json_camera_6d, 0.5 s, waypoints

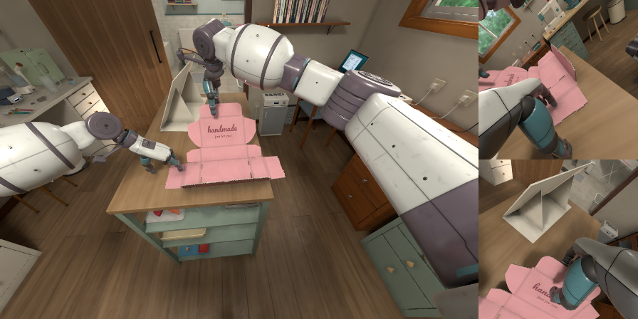R -109 -211 683, 5 91 42, -10 -41 90, 21, tips 22 31 151, 23 88 147, 9 56 78. L -300 40 657, -4 59 81, -99 7 -10, 59, tips 21 -4 153, 22 -112 155, 9 -55 93. Base. Head -6 46. Camera 523, 0 -70 -72
{"right": {"position": [-0.109, -0.211, 0.683], "rotation": [-0.994, 0.085, -0.072, -0.101, -0.414, 0.905], "gripper": 0.021, "thumb": [0.022, 0.031, 0.151], "index": [0.023, 0.088, 0.147], "middle": [0.009, 0.056, 0.078]}, "left": {"position": [-0.300, 0.040, 0.657], "rotation": [0.118, 0.804, -0.583, -0.992, 0.074, -0.099], "gripper": 0.059, "thumb": [0.021, -0.004, 0.153], "index": [0.022, -0.112, 0.155], "middle": [0.009, -0.055, 0.093]}, "base": [0.000, 0.000, 0.000], "head": [-0.105, 0.803]}

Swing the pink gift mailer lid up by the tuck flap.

{"right": {"position": [-0.097, -0.175, 0.574], "rotation": [-0.993, 0.087, -0.078, -0.111, -0.493, 0.863], "gripper": 0.018, "thumb": [0.022, 0.032, 0.151], "index": [0.023, 0.084, 0.146], "middle": [0.009, 0.056, 0.079]}, "left": {"position": [-0.299, 0.050, 0.667], "rotation": [0.112, 0.800, -0.590, -0.990, 0.039, -0.135], "gripper": 0.062, "thumb": [0.021, -0.004, 0.153], "index": [0.023, -0.120, 0.154], "middle": [0.009, -0.054, 0.092]}, "base": [0.000, 0.000, 0.000], "head": [-0.107, 0.803]}
